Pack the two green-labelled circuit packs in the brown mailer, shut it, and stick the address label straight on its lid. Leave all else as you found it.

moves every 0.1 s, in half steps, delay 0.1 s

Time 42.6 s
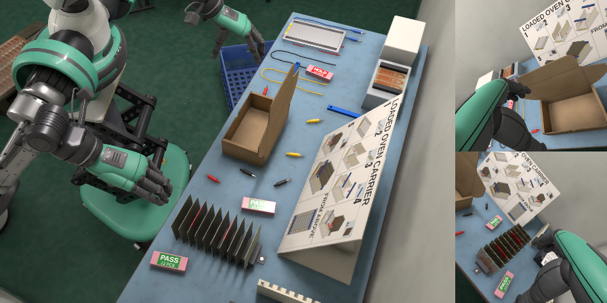C556 R458667341500600500599499489096t515488623i521606624m504606625r487607622l472604602e373677344 L509669438500600500401500510096t515512623i521394624m504394625r487393622l472396602e475642523

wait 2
Li501500500r500511501l500502501
Li502500500m501500500r500542494l502524507
Li502500500m502500500r502563467l506554496
Lr503549448l507560468
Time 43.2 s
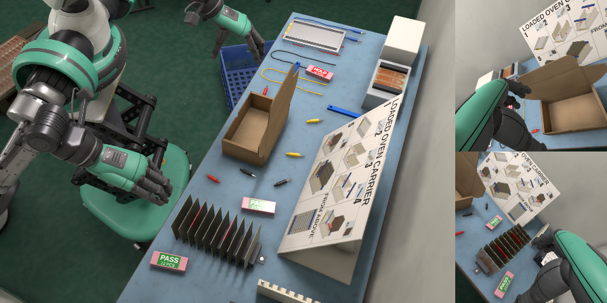C556 R458667341501600500599499489096t515488623i521606624m504606625r487607622l472604602e373677344 L509669438500600500401500510096t515512623i523395624m505394625r487425619l473413608e475642523

Ll504536455
Ll501509466
Ll500499487
Lr500499495l501500495
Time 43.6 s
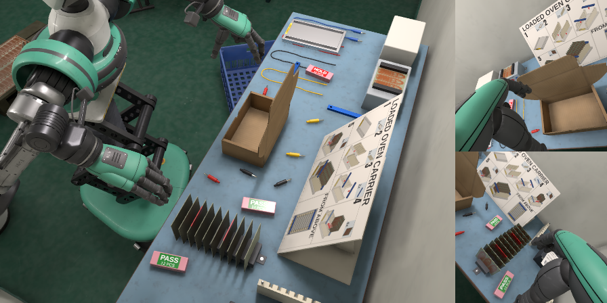C556 R458667341501600500599499489096t515488623i521606624m504606625r487607622l472604602e373677344 L509669438500600500401500510096t515512623i523394624m506394625r490461571l478462564e475642523

Ll501500497
Ri501500500r500489501l500498501
Ri502500500m501500500r500458494l502476507
Rm502500500r502437467l506446496
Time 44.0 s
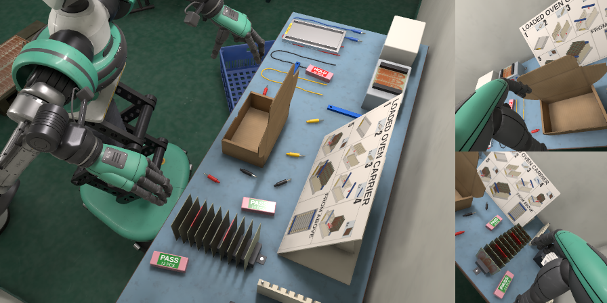C556 R458667341501600500599499489096t515488623i522605624m504606625r487598623l472602604e373677344 L509669438500600500401500510096t515512623i523394624m506394625r490460566l479461560e475642523

Rm502500500r503451448l507440467
Ri501500500l505464455
Rl501491466
Rl500501485
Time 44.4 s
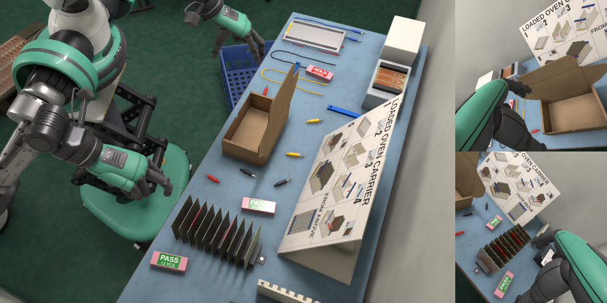C556 R458667341501600500599499489096t515488623i523605624m506606625r490539572l479537569e373677344 L509669438500600500401500510096t515512623i523394624m506394625r490460566l479461560e475642523

Rr500501495
hold
Rr500500498 L500504502498504502500
Rr500500499 L501510504497512505500
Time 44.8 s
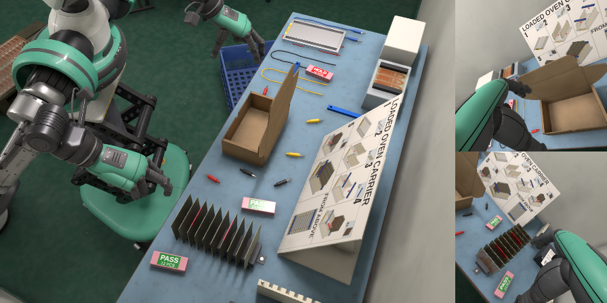C556 R458667341501600500599499489096t515488623i524605624m506606625r490540567l479539560e373677344 L509669438500600500401500511096t515512623i523394624m506394625r490460566l479461560e475642523

Re500502500 L503518507494520507500e509534524
L504524511490526508500e513552537
L507528518486530509500e511560545
L509532524484534509500e507570555
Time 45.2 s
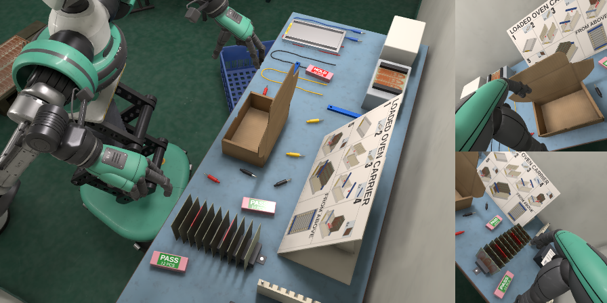C556 R458668341501600500599499489096t515488623i524605624m506606625r490540566l479539560e374678344 L509673440495600495404496526096t515512623i523394624m506394625r490460566l479461560e477649529

L510530531481536504500e499576563
R498500502 L512538541480538500500e492588570
L516534550479538492500e481590576
L518538561478534485500e469592582
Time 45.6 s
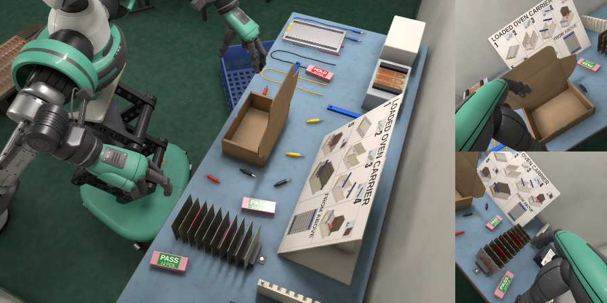C556 R458667341501600500599499489096t515488623i524605624m506606625r490540566l479539560e373677344 L511680447490598484414500552096t515512623i523394624m506394625r490460566l479461560e477664541

L519538569480530480500e456586585
L515538577483528474500e444578585
L512536580488524467500e435566581
L508536583495520462500e429554578
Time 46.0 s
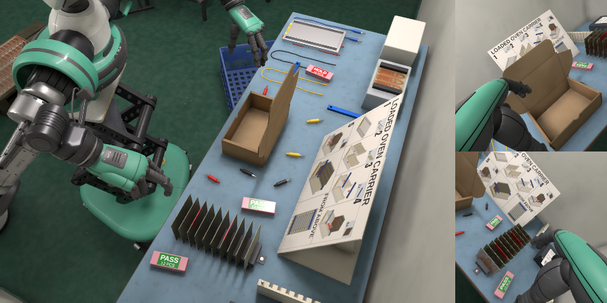C556 R458667341501600500599499489096t515488623i524605624m506606625r490540566l479539560e374677344 L515688461501596472430521568096t515512623i523394624m506394625r490460566l479461560e468683559

L504532580500518461500e427540571
L499528575506516460500e426526565
L495524566510514461500e429512557
L489522557511514464500e435504550
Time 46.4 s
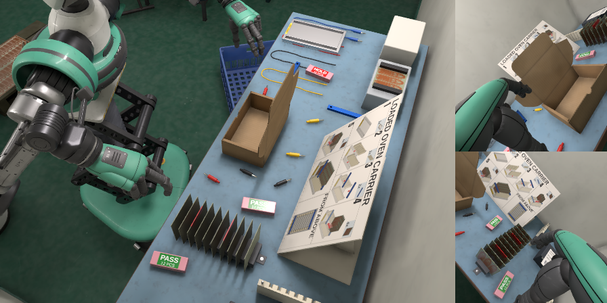C556 R458667342501600500599499489096t515488623i524605624m506606625r490540566l479539560e374677344 L516694478526592472448538576096t515512623i523394624m506394625r490460566l479461560e453692574

L487516546513512466500e445496542
L487512536514510470500e454492534
L488508528513510476500e465488523
L490506518511508484500e474490517
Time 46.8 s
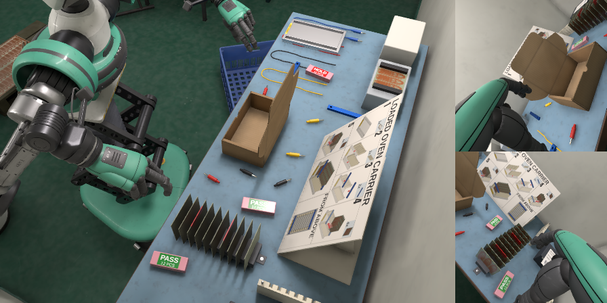C556 R458667341500600500599499489096t515488623i524605624m506606625r490540566l479539560e374678344 L514697487545586477464541584096t515512623i523394624m506394625r490460566l479461560e440691584

L492504511508506489500e484492511
L497502505e493494507
L500500502e498500502
L500500500500500500500
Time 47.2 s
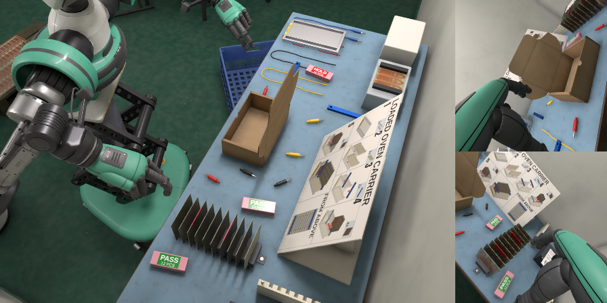C556 R458667341500600500599499489096t515488623i524605624m506606625r490540566l479539560e374677344 L513698489550584479470539587096t515512623i523394624m506394625r490460566l479461560e436689586

hold
hold
R500500500
R504502501
R508506502500498498500
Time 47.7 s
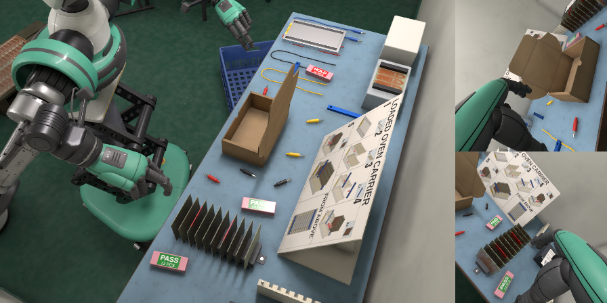C556 R458667341501600500599499489096t515488623i524605624m506606625r490540566l479539560e373677344 L513698489550584479470539587096t515512623i523394624m506394625r490460566l479461560e436689586

R513510505498496498500
R519514508498494498500e506510499
R526518511499492496500e515514499
R532522513499490494500e510516500
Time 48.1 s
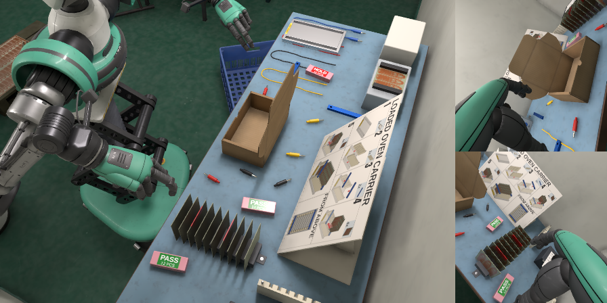C556 R461670342502600499600498492096t515488623i524605624m506606625r490540566l479539560e374678344 L513698489550584479470539587096t515512623i523394624m506394625r490460566l479461560e436690586

R537526518499488494500e510518500
R542530523497486493500e516518499
R547530528498484491500e518520500
R550532535498484489500e520520500
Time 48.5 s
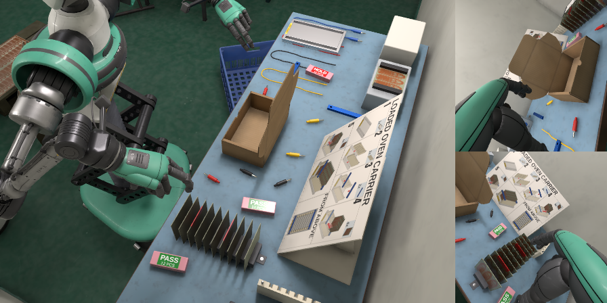C556 R469675346506600499600494501096t515488623i524605624m506606625r490540566l479539560e377681343 L513698489550584479470539587096t515512623i523394624m506394625r490460566l479461560e436690586

R553534541498482489500e522522500
R556534548496478487500e526522501
R558530557495476487500e526520501
R556532564495476485500e530520502
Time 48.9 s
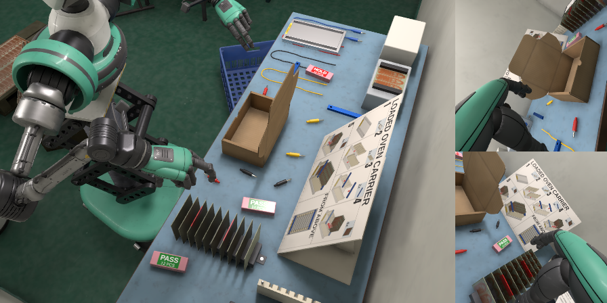C556 R480682355514599498598487515096t515488623i524605624m506606625r490540566l479539560e382685343 L513698489550584479470539587096t515512623i523394624m506394625r490460566l479461560e436690586

R555530570495474485500e530520502
R554528576495474485500e534520503
R551524582495472483500e534516503
R546522587495472483500e534516503
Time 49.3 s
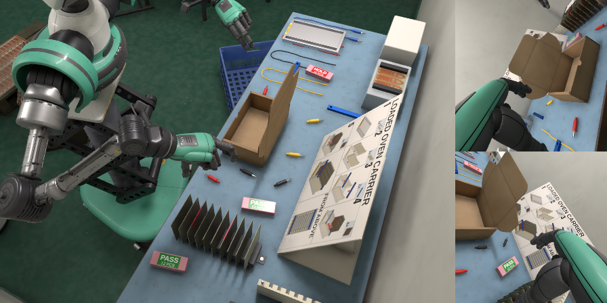C556 R493688369524597497592479533096t515488623i524605624m506606625r490540566l479539560e389688344 L513698489550584479470539587096t515512623i523394624m506394625r490460566l479461560e436689586

R539520590495472483500e536518505
R535516591495472483500e534512505
R527516589495472483500e532508504
R521514586495472483500e530506504
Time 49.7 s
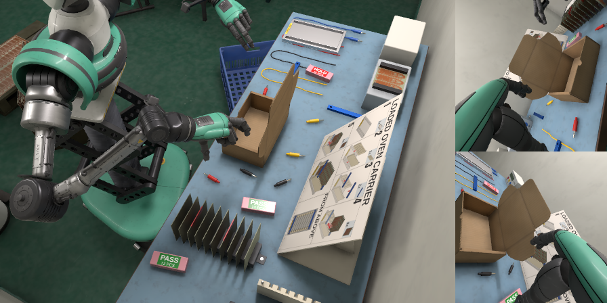C556 R502693388535594499580470552096t515488623i524605624m506606625r490540566l479539560e396690344 L513698489550584479470539587096t515512623i523394624m506394625r490460566l479461560e436689586

R516512583495474483500e528504504
R513510576497476485500e526500503
R506510571496478487500e524498503
R503508564496480489500e520498500
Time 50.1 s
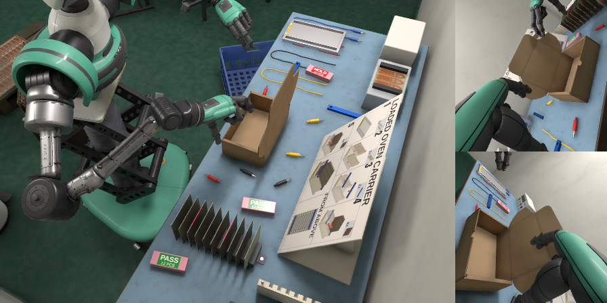C556 R506696405545589503565464567096t515488623i524605624m506606625r490540566l479539560e403691345 L513698489550584479470539587096t515512623i523394624m506394625r490460566l479461560e436690586

R501508555498482489500e518496502
R499506547498486491500e514496501
R496504538500488492500e510496500
R496504528499490494500e506498499
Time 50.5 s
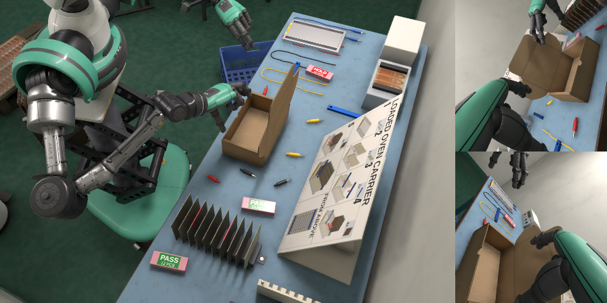C556 R506697417551586507553462575096t515488623i524605624m506606625r490540566l479539560e407690345 L513698489550584479470539587096t515512623i523394624m506394625r490460566l479461560e436689586

R498504518498494498500e506496499
R500500510498496498500e504498501
hold
hold
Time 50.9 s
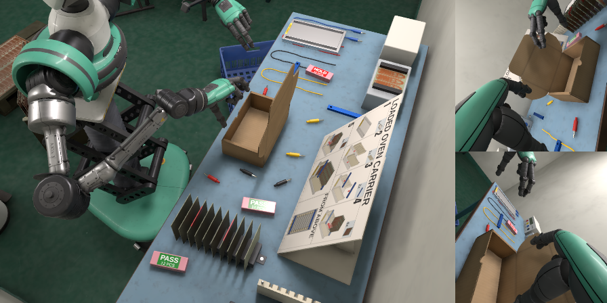C556 R506698422553584509548461579096t515488623i524605624m506606625r490540566l479539560e409690345 L513698489550584479470539587096t515512623i523394624m506394625r490460566l479461560e436690586

R498498498i500498501
R493484486500498502500t500506501i500491501m500494500
R484468470498498502500t500511501i500486501m500488500
R476452448495496503500t500511501i500488500m500488500
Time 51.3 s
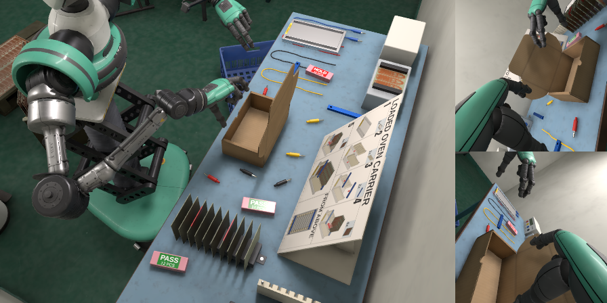C556 R505697421553584509547461579096t515489624i524601626m506605625r490540566l479539560e408688345 L513698489550584479470539587096t515512623i523394624m506394625r490460566l479461560e436690586

R467446432493492505500t500512500i500490500m500488500
R461456423493490507500t500512500i500491500m500488500
R459472422493490507500t500506500i500496500m500494500e411354494
R458484416491490506500t500505500i500497500m500495500e412362511
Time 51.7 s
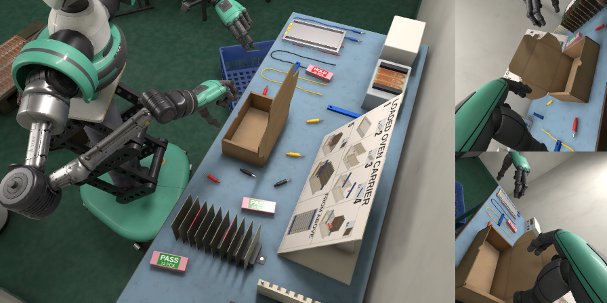C556 R499687408550586508545466583066t515505624i524586626m506588625r490540566l479539560e396671340 L513698489550584479470539587096t515512623i523394624m506394625r490460566l479461560e436690586

R458490406489492504500t500505500i500498500l500501499
R455496401491490504500t500499500i500500499m500499500
R451500400491490506500t500503500i500499500m500498500
R451500400488488508500t500513499i500494500m500493499r500501498l501500498
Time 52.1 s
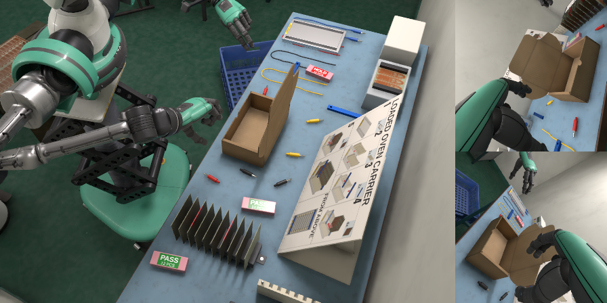C556 R490685389547588505540474588058t515510624i524583625m506583625r490540566l478539559e379650343 L513698490550584479470539587096t515512623i523394624m506394625r490460566l479461560e436689586

R450502402488488508500t500501500i500499500m500499500r500501500l501500500
R452502403488488508500t500497500r500500501
R452502403488490508500l500500501
R452504403488490508500
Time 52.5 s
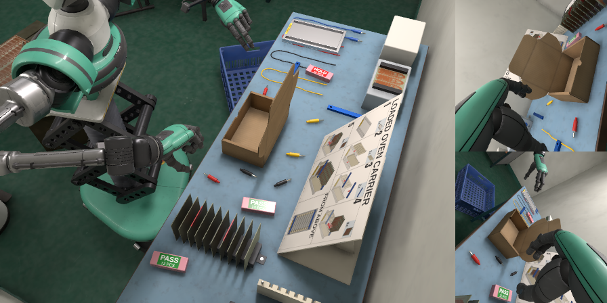C556 R480685368544590502533482593053t515514624i524581625m506581625r490540566l479539559e371647346 L513698489550584479470539587096t515512623i523394624m506394625r490460566l479461560e436689586

R450504402488488508500e495492505
R452512405488488508500
R454526407488490508500
R458548416490492508500
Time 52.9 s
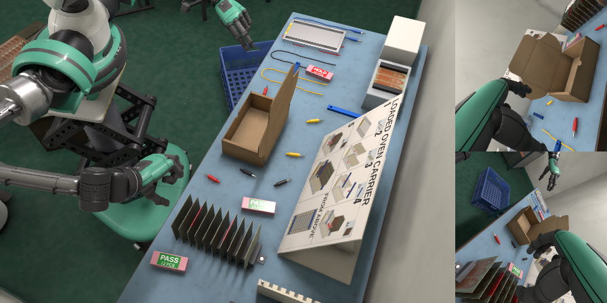C556 R470685347541591498526491596056t515511624i524582625m506582625r490540566l479539559e368646348 L513698489550584479470539587096t515512623i523394624m506394625r490460566l479461560e436690586

R462568427493492507500
R469578441493494507500
R477576452493496505500
R484560468
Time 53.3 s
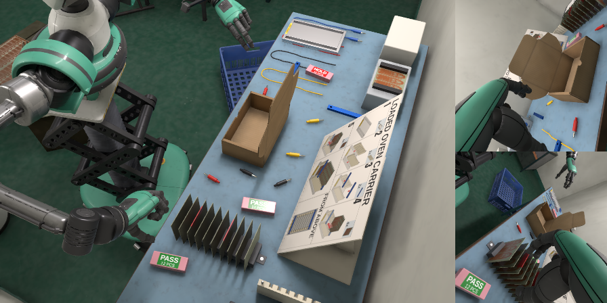C556 R462698331538592495521497598056t515511624i524582625m506582625r490540566l479539559e369648347 L513698489550584479470539587096t515512623i523394624m506394625r490460566l479461560e436690586

R488538479498498502500
R494518491
hold
hold
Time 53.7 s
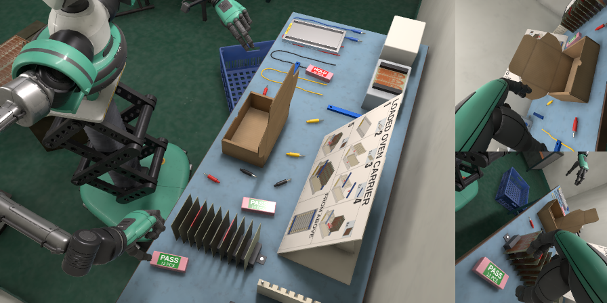C556 R459707326537593493520499598056t515511624i524582625m506582625r490540566l479539559e370650346 L513698489550584479470539587096t515512623i523394624m506394625r490460566l479461560e436690586

hold
R513518498
R525538497
R525560497
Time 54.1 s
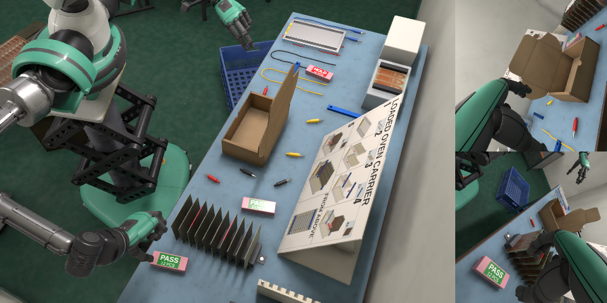C556 R461710326537593493520499598056t515511624i524582625m506582625r490540566l479539559e371651345 L513698489550584479470539587096t515512623i523394624m506394625r490460566l479461560e436690586

R517570497
R508576500
R502574502
R498570502
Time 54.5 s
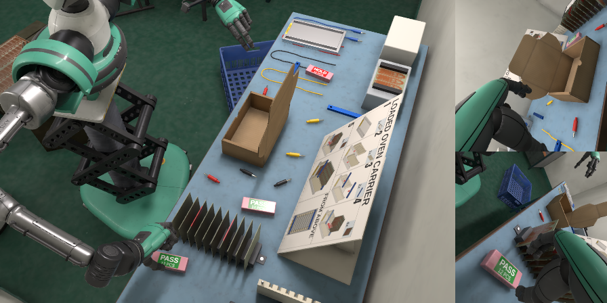C556 R464725326536593493520499598056t515511624i524582625m506582625r490540566l479539559e376655343 L513698489550584479470539587096t515512623i523394624m506394625r490460566l479461560e436690586

R498562502
R500548500
R500532500
R498516500
